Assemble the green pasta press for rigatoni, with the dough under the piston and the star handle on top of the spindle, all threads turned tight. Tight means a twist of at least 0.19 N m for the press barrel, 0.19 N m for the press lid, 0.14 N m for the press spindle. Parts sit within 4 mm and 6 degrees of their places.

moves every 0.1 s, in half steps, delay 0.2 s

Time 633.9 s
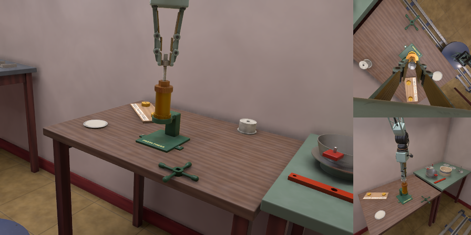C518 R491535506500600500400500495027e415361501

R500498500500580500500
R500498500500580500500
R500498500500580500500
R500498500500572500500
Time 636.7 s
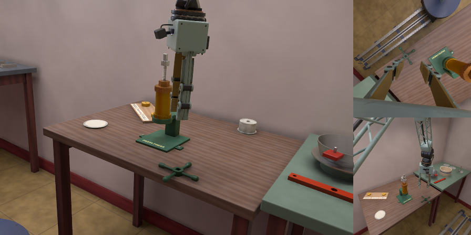C518 R505566457498600501476498597062e436384470

R507610477498504496500
R502594486
R501566497
R498542501
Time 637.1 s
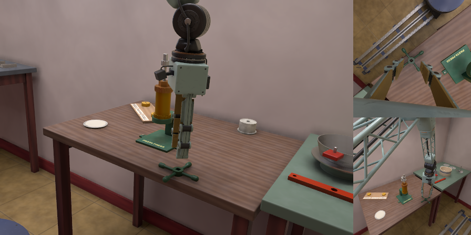C518 R507591450498600501481498598062e448403462

R500520500
R498508501
hold
hold
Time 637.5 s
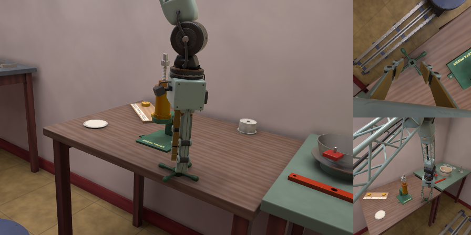C518 R507599450499600501480499598062e452411461

R500514500
R500528500
R500530500
R500522500499502498472
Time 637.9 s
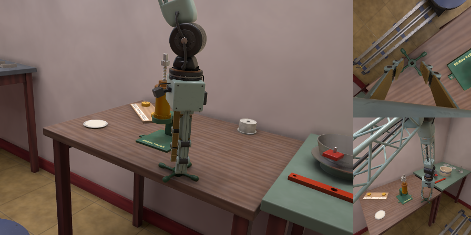C518 R507600450500600500480500598062e452411461

R500512500
R501506502500500500500
hold
R500500500
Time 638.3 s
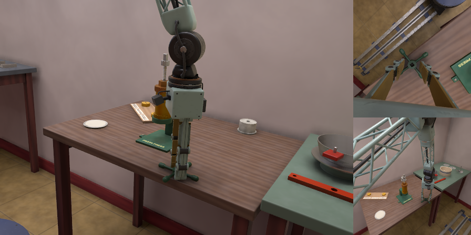C518 R507605450500600500481500598051e454415461

hold
R500496500
R500474500
R500446500500496500500
R499414503500480500500
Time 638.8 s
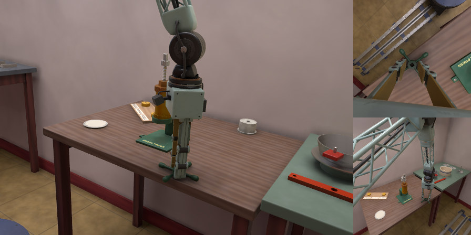C518 R507605450500600500481500598043e454415461

R499392507500462500500
R496376515499450503500
R493376523500446504500
R492380532500446504500
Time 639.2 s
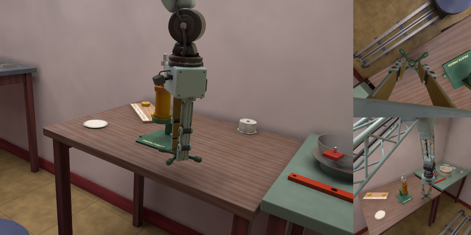C518 R507588451502600500466501594043e447401463

R489380540501446502500
R487382550501446502500
R484388556500446504500
R483394565500446504500
